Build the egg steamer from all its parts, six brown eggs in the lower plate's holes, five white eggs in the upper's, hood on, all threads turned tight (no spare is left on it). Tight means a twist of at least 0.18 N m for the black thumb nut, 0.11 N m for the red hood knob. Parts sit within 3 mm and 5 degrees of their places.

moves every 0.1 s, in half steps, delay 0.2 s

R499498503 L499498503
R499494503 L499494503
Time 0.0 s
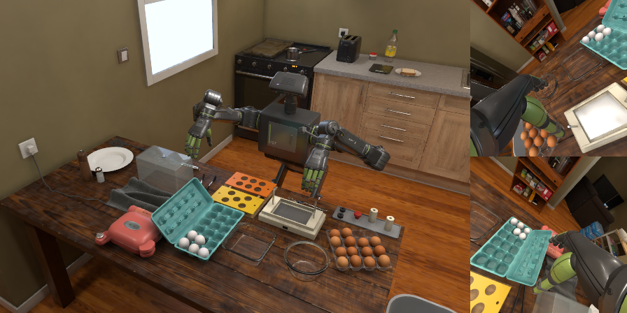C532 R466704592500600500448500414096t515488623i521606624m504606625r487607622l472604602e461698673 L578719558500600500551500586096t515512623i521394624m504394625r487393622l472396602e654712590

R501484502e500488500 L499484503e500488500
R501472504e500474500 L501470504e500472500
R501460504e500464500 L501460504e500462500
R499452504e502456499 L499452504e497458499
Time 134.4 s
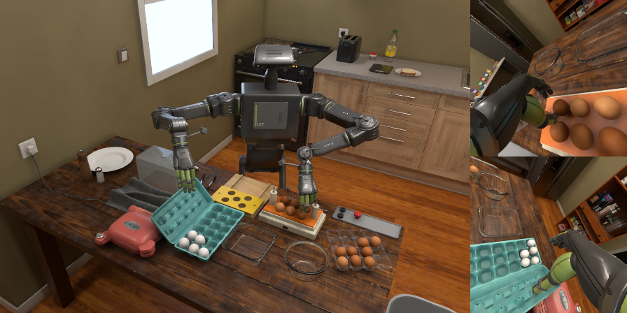C532 R456717553500600500529500404096t515488623i521606624m504606625r487607622l472604602e417690642 L576757564505599486503514599043t515482625i524424626m506424626r490458563l478460556e645685609

L501490502t500514500i500487500m500487500
L501478502t500522500i500479500m500479500r500501501
L496454506500502500500r500501501
L489432510500508500500l501501501e506458506
L473428520502518499500r500501501e497454503
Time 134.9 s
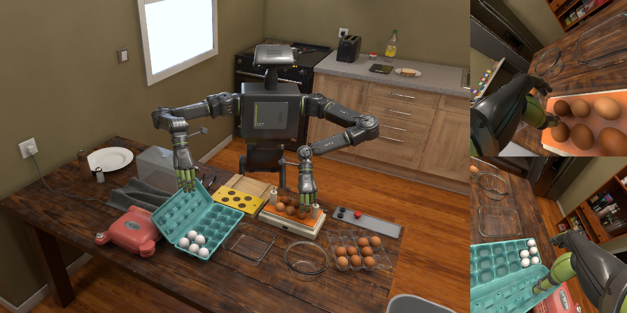C532 R456717553500600500529500404096t515488623i521606624m504606625r487607622l472604602e417690642 L576754564505599486503513599074t515497625i524408626m506409626r490458564l478460558e646682609

L455440530502528499500e494460500
L445458538502534499500r500501501l500501501
L442476539504536499500
L441490537504536499500
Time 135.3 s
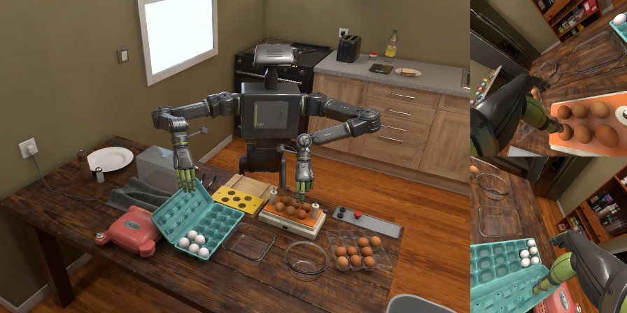C532 R456717553500600500529500404096t515488623i521606624m504606625r487607622l472604602e417690642 L567740570503599487522512597086t515504625i524403626m506403626r490460566l479461559e645674609

L442496539504536499500
L442500541504536499500e473494484
L442500539503536501500e469488485
L442498539503536501500e465492485
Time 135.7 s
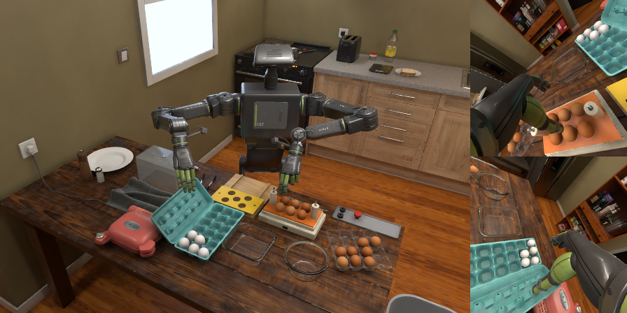C532 R456717553500600500529500404096t515488623i521606624m504606625r487607622l472604602e417690642 L555739577502599489544509589086t515504625i524403626m506403626r490460566l478461560e639672606

L444498539504536499500
L444498539504536499500
L441500537504534501500
L441500537504534501500
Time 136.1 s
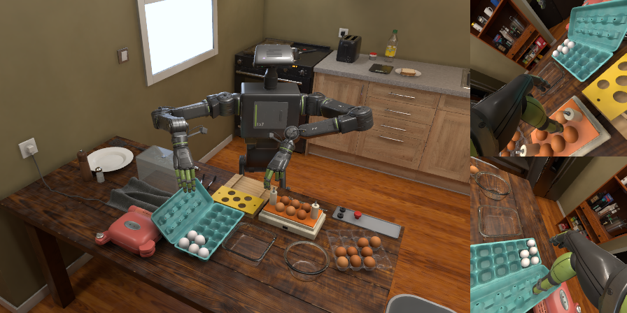C532 R456717553500600500529500404096t515488623i521606624m504606625r487607622l472604602e417690642 L542739585500600491567507574086t515504625i524403626m506403626r490460566l478461560e631670602

L444498539504536499500e455490486
L442498539502536499500e453484487
L444498539503536501500
L442500539504536501500
